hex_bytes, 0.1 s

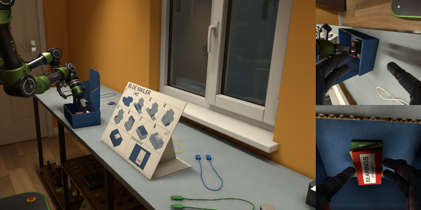R -406 483 1503, 15 98 11, -60 0 80, 47, tips 0 -32 145, 12 33 146, -12 33 146. L -565 397 1661, 42 64 -64, -35 77 54, 66, tips 0 42 145, 12 -41 147, -12 -41 146. Base. Camera 533, 1 28 96, 100 -2 0

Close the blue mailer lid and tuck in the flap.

80080080080080080096D8008008008007FD80C800800800800800800800800800797800800800800800800800800800800800800
